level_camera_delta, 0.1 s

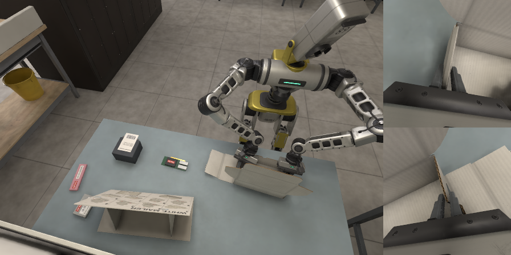R 234 985 460, -31 83 -47, -84 -1 54, 14. L 447 975 402, -16 88 -46, -95 0 32, 19. Base. Camera 1008, -1 79 61, 100 1 0

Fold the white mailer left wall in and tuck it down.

R498507499498500501500 L500500498499500500488 B500500500
